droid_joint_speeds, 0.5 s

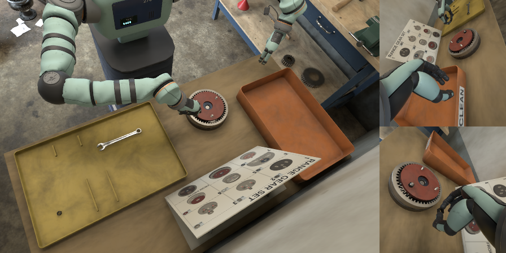R joints 90 44 -73 99 99 -61 30, 507 16 109, -1 -1 -100, 46 89 -2, 4, tips 15 27 90, 16 49 91, 5 37 58. L joints 53 112 -50 110 149 -59 -29, 431 388 168, 1 1 -100, -64 77 0, 20, tips 12 -23 104, 20 -55 106, 6 -56 105. Torso joints 228. Base. Camera 828 -257 890, -32 29 -90, 47 88 12

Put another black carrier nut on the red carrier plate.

[0.03, -0.66, 0.03, -0.77, 0.09, 0.03, -0.44, 0.99, 0.000, 0.000, 0.000, 0.000, 0.000, 0.000, 0.000, 0.000, 0.000, 0.00, 0.00, 0.00, 0.01, -0.01, 0.00, 0.02, 0.75, 0.000, 0.000, 0.000, 0.000, 0.000, 0.000, 0.000, 0.000, 0.000, 0.000, 0.000, 0.000, 0.000]
